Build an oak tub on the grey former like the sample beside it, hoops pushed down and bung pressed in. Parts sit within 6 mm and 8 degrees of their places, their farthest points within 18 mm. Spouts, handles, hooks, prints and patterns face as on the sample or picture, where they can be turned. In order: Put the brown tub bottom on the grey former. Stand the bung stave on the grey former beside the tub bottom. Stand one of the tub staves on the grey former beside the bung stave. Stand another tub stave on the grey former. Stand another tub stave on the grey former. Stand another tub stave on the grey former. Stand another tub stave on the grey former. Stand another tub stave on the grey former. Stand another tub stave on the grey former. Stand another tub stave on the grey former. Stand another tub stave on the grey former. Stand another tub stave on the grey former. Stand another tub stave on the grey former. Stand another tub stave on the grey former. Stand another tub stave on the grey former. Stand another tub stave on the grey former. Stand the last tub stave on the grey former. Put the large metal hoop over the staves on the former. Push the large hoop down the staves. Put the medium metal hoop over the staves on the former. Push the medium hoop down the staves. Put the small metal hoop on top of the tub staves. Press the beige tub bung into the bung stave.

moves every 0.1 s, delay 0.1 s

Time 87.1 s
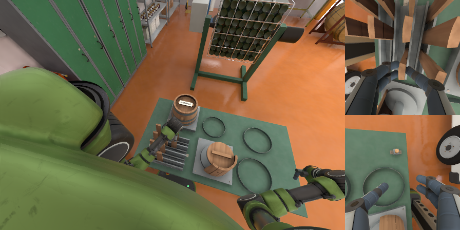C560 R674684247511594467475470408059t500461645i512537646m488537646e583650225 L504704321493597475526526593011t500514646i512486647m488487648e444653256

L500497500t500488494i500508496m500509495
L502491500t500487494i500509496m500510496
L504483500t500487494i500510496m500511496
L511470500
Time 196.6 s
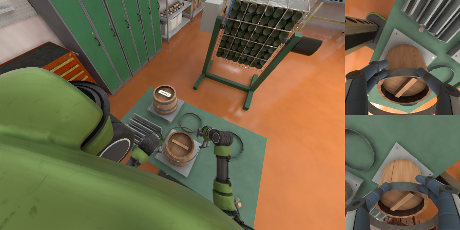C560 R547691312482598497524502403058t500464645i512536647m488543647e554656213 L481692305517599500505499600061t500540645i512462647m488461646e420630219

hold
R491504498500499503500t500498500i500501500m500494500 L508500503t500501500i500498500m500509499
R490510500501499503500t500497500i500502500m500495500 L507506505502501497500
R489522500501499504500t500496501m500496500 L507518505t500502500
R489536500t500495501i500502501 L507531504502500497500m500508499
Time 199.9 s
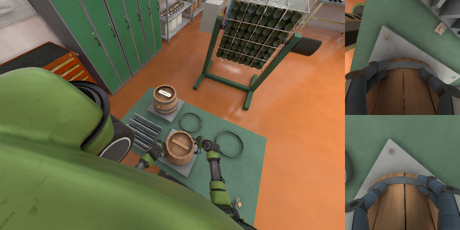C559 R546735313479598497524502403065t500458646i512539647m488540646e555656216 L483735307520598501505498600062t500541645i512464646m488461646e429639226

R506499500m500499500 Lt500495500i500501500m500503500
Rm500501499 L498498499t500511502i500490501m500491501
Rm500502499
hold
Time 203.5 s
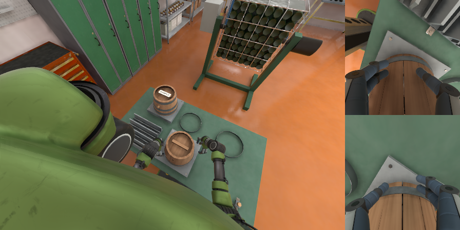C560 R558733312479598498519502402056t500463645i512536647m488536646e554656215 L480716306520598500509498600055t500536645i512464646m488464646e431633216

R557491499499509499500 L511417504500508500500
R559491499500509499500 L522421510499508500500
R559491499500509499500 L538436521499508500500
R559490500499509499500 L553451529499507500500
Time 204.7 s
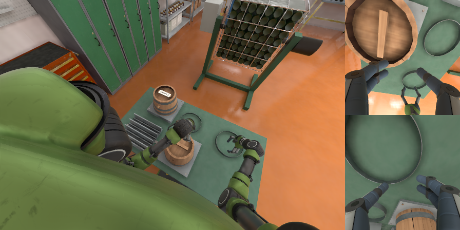C560 R616724311480598503489501401059t500462645i512537647m488538646e567654230 L535685322518598494537499593059t500538645i512463646m488462647e449655264

R559488496500507500500 L577531521500508499500
R558488496500507500500 L575537521500508499500
R557488496501507499500 L573541520500509499500
R555489497501506499500 L572543520500509499500
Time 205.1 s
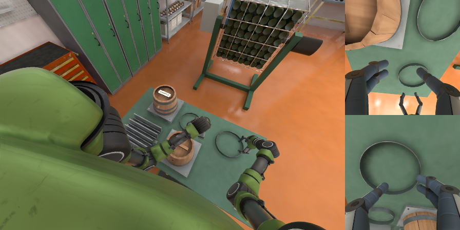C560 R633721310480598505482501402059t500462645i512537647m488538646e575651234 L558694328517598492545499589059t500538645i512463646m488462647e464655273

R549490497500506499500 L570543520500508499500
R542490497500505500500 L566542520501507499500
R533492497500504500500 L557537517501505499500
R525493498 L545530514501504498500
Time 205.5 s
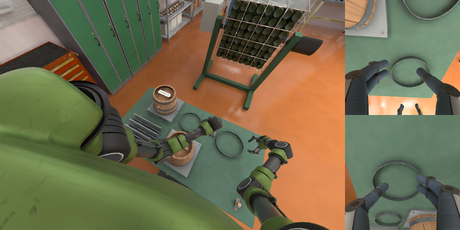C560 R649718310480598506476501403059t500462645i512537647m488538646e585647239 L581708334516598491553499585059t500538645i512463646m488462647e483651283

R517495498500502499500 L531521510
R511495499 L519514506
L509507503
L503503501
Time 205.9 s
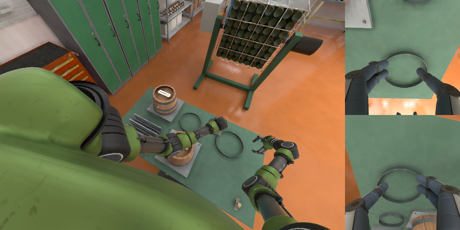C560 R655717309481598507474501404059t500462645i512537647m488538646e590644240 L592715337517598491555498583059t500538645i512463646m488462647e496645289

hold
R499499499 L499500500500500500500
hold
hold
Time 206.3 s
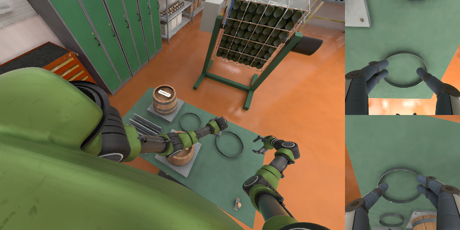C560 R656716309481598507473502404059t500462645i512537647m488538646e591644241 L593716338517598491555498584059t500538645i512463646m488462647e497644290

hold
hold
R497498499 L497499500
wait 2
R498498500
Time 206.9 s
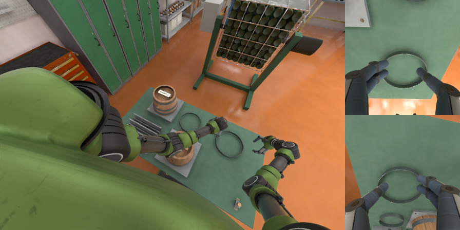C560 R655716309481598507473502404059t500462645i512537647m488538646e591644240 L593716338517598491555498584059t500538645i512463646m488462647e497644290

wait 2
R499500500 L499501500
R499506499e502506501 L499506500e502506501
R499515499e501515501 L499515500e502515501
R498524499e502523501 L498524499e502523501
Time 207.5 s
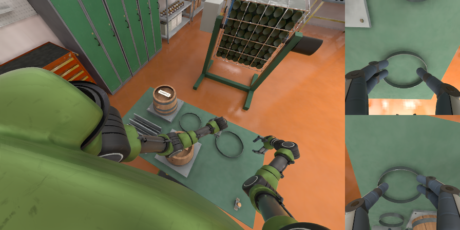C560 R655716309481598507473502404059t500462645i512537647m488538646e591645241 L593716338517598491555498584059t500538645i512463646m488462647e497645290

R498531500e502525502 L499531499e503525502
R499531500e503525502 L499532500e503525502
R499529500e502525502 L499529500e502526501
R499526499e502526501 L498526500e501526501
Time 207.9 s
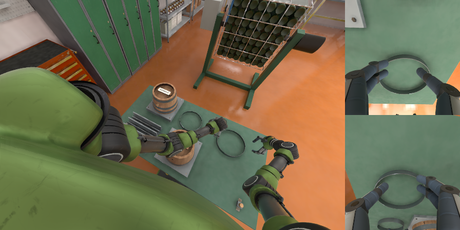C560 R655718309481598507473501404059t500462645i512537647m488538646e591644241 L593717338517598491555498584059t500538645i512463646m488462647e498644290

R499524499e501526501 L498524499e501526501
R498522499e501526500 L498522499e501526501
R498516500e500524500 L499516499e500524500
hold
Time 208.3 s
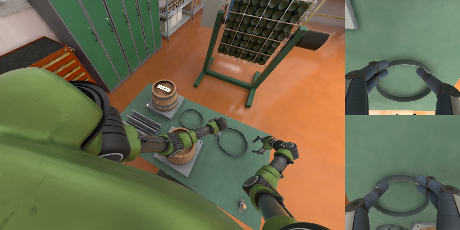C560 R655717309481598507473502404059t500462645i512537647m488538646e591645241 L593717338517598491555498584059t500538645i512463646m488462647e497645290

R499502500
L499500500
hold
hold
hold
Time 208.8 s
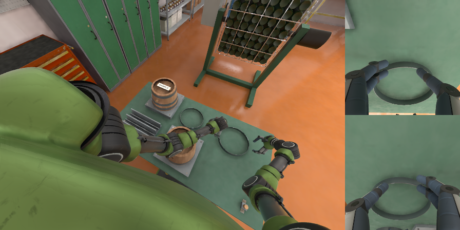C560 R655716309481598507473502404059t500462645i512537647m488538646e591644241 L593716338517598491555498584059t500538645i512463646m488462647e497644290

R498507500 L499508499
R496515501 L500516499
R495522501 L500523498
R496523501 L501524498
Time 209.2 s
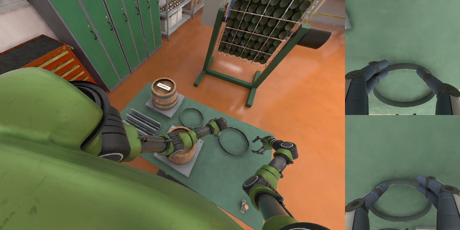C560 R655719309481598507473502404059t500462645i512537647m488538646e591644241 L593719338517598490555499584059t500538645i512463646m488462647e498644290

R495521501 L501522498
R494517502 L503517497
R491511503 L506511496
R489505504 L508505495
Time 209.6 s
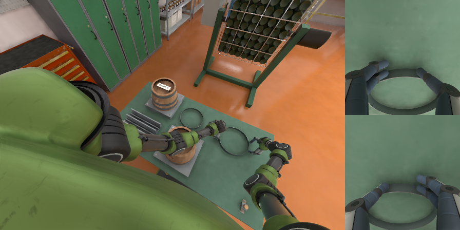C560 R653726310481598507473501404059t500462645i512537647m488538646e592643242 L594726337517598491555498584059t500538645i512463646m488462647e501642291

R488501504 L509501495
R488500504 L508500495500500499500
R488499504500500501500 L508499495
R489498503m500499500 L508497495t500502501i500500501
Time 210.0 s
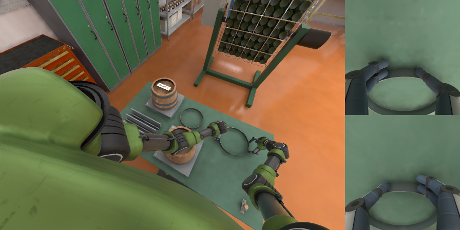C560 R652727311483598507472502404058t500463645i512537647m488539646e591644242 L596727337516598491554499584058t500537645i512462646m488461647e504640292

R489492503t500497500 L508491495t500503501m500503500
R489484502t500497501m500496500 L508481495t500504501
R489469502t500496501m500495500 L507465495t500504501m500504500
R488453501m500494500 L506447494t500504501
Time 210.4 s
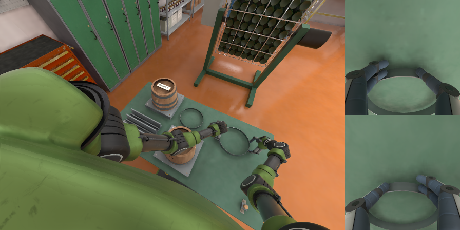C560 R652723311483598507472501404059t500463645i512537647m488541647e589644241 L595725336515598491554499584059t500537645i512462647m488460647e503640291

R485437499501497502500m500494500 L502431490499499497500
R482426498501495502500t500496500m500494500 L498420485499498497500m500504500
R479420498501493503500m500494500 L493414480499495497500m500505500
R477420498500490503500 L489413475499493498500t500504500
